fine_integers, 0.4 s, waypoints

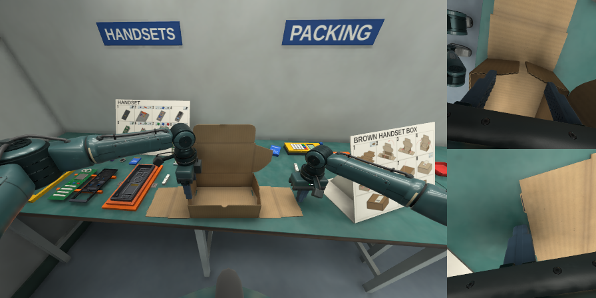R 498 -288 12, 1 0 -100, -3 100 0, 0. L 482 130 88, 1 0 -100, 100 2 1, 74. Base. Camera 116 2 506, 82 2 -57, 3 -100 0
49848,-28770,1208,-419,31352,-38,0,48241,12997,8814,21954,22418,125,7443,0,0,0

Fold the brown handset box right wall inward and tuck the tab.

49666,-27253,3741,-302,30260,3902,29,48018,13045,7612,21991,22428,86,7505,-10,2,5
